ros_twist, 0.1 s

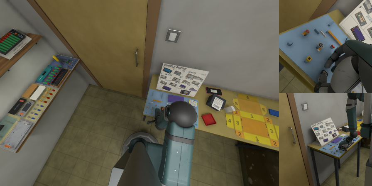R 52 434 5, 1 0 -100, 0 100 0, 9, tips 18 30 107, 18 63 108, 6 44 74. Base. Head 100 66. Camera -71 232 908, -7 40 -91, 98 18 0

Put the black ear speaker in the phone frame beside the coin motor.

twist: {linear: {x: 0.001, y: 0.002, z: -0.004}, angular: {x: 0.00, y: 0.00, z: 0.00}}
gripper: {position: 0.007}
thumb: {thumb_x: 0.000, thumb_y: 0.022, thumb_z: -0.004}
index: {index_x: 0.000, index_y: -0.025, index_z: 0.000}
middle: {middle_x: 0.000, middle_y: 0.000, middle_z: 0.000}
cmd_vel: {linear: {x: 0.000, y: 0.000}, angular: {z: 0.00}}
head: {pan: 0.00, tilt: 0.00}
